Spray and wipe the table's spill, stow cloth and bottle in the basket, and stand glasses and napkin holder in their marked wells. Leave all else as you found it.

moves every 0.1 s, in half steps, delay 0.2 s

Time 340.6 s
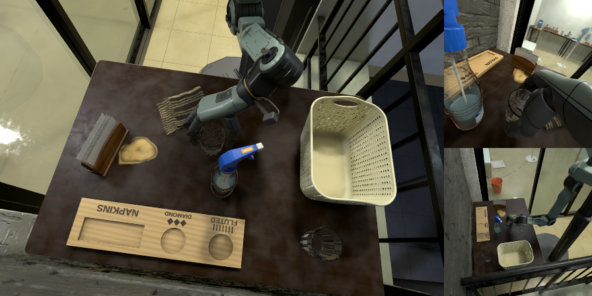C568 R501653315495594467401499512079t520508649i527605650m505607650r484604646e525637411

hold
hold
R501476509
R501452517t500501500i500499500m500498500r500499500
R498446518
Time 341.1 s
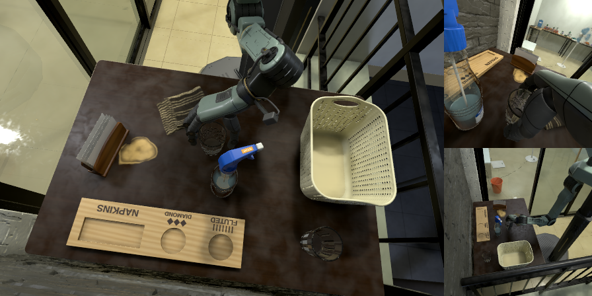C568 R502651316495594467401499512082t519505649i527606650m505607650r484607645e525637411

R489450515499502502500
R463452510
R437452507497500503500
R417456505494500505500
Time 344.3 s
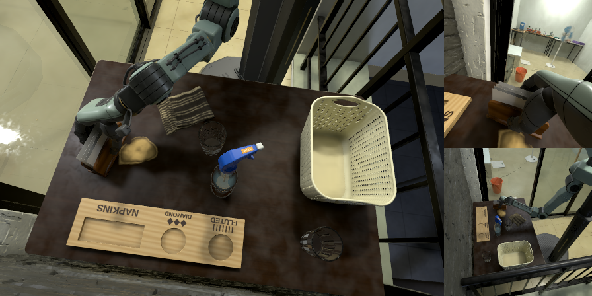C568 R428656312481591464405493532039t520526649i527584650m505584650r484585645e505632401

Rt500506499i500496499m500498499r500495500
Rt501515497i500493498m500497498
Rt501522495i500490497m501494498r500497499
Rr500496499
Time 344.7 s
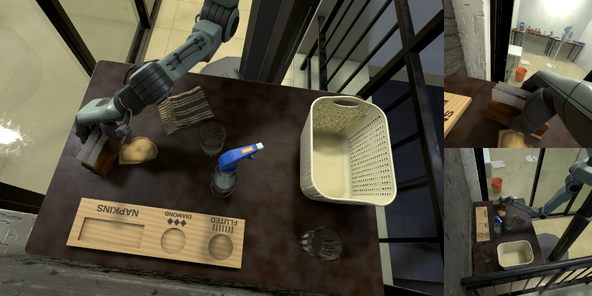C568 R428656312481591464405493532038t520525649i527582650m505582650r484580646e505632401

Rt501521495i500489497m500493498
Rr500497499
Rr500497499
Rt500521495
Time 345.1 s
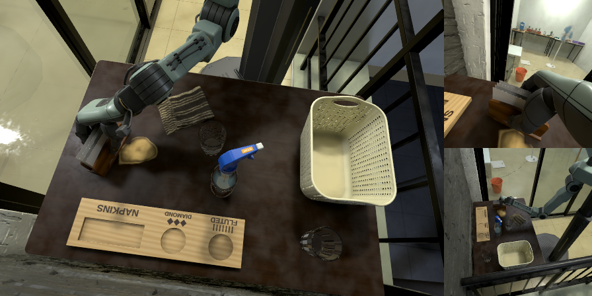C568 R428657312481591464405493532036t521527648i528582650m505581650r484580646e505632401

hold
R500496500
R499480502
R496462505
R477464520500492500500
R455476536500482500500
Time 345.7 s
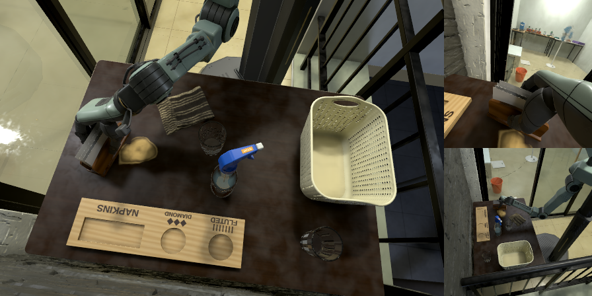C568 R428654312481591464405493532036t520526648i528582650m505581650r484579645e505632400

R440490552500478500500
R433500559499478502500
R445506548497484501500
R465510533500492500500
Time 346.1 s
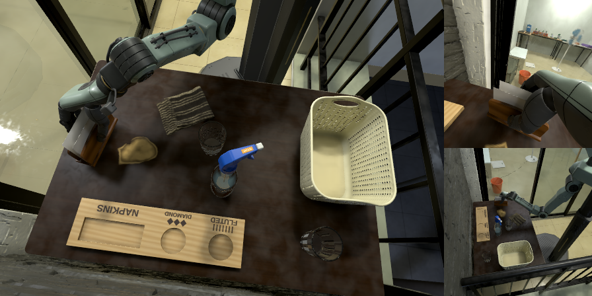C568 R417650321486591462402493519036t520526648i528582650m505581650r484579645e501633408

R483506515
R494502505
Rt499521495m501495499
hold
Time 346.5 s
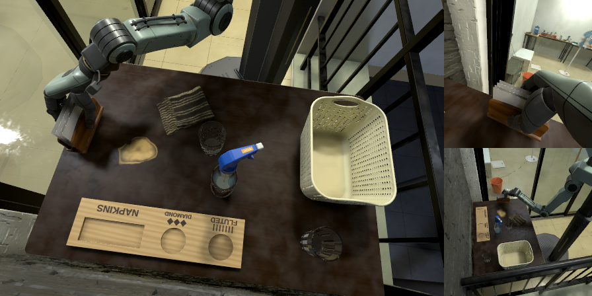C568 R411651327488591461401493513035t520526648i528582650m505581650r484579645e500634410

hold
hold
hold
hold
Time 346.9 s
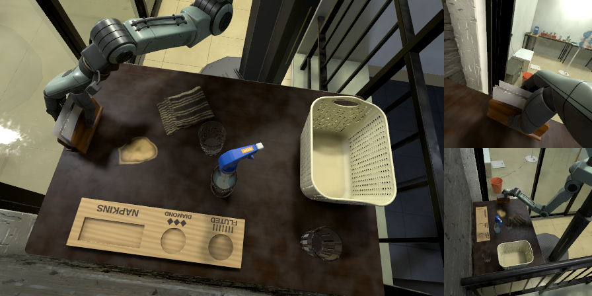C568 R411651327488591461401493514036t520527648i528582650m505581650r484580646e500634410

hold
hold
R497512501498498499500
R495524503499494497500
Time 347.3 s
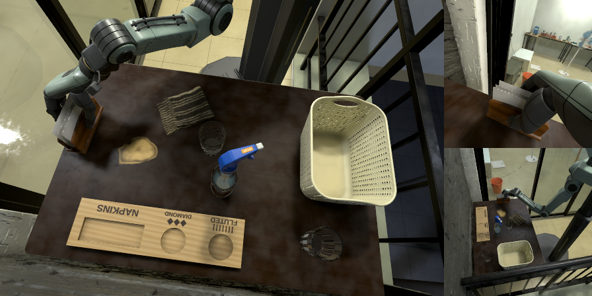C568 R411651327488591461401493514036t520527648i528582650m505581650r484580646e500634410

R497524503
R500518500t499516497i499492499m500495499
R500512500t500505499i500497499m500498499r500499500
Rt500499500i500501500m500501500r500501500
